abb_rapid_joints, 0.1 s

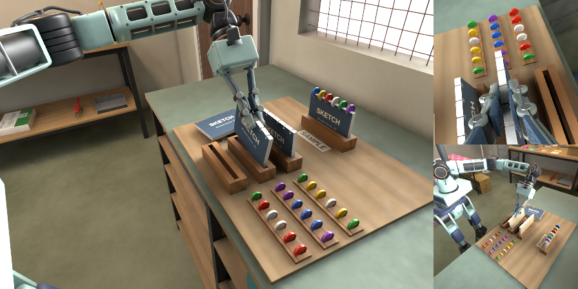R joints -54 94 -96 69 56 91 85, 580 35 146, -13 -63 -76, -98 20 0, 10. Torso joints 428. Base. Camera 212 -377 457, 45 70 -56, 81 -58 -7
MoveAbsJ [-53.9,94.4,-95.9,69.4,56.1,90.7,84.6], vmax, fine, tool0;
g_MoveTo 9.7;
Set_torso [428.3];
Set_base [0.0,0.0,0.0];

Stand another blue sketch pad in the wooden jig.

MoveAbsJ [-54.0,96.5,-96.5,66.8,53.8,91.9,87.2], vmax, fine, tool0;
g_MoveTo 7.0;
Set_base [0.0,0.1,0.0];
